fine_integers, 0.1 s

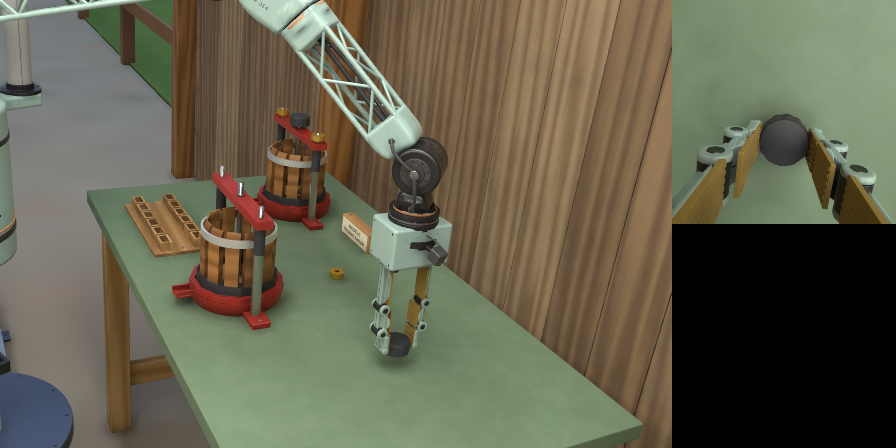R 950 396 59, 1 0 -100, -39 -92 0, 49. Base. Camera 1622 -680 832, -56 72 -40, 76 65 9
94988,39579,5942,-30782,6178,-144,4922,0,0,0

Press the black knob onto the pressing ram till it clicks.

93265,39405,11313,-30820,6196,-24,3993,9,-5,-2
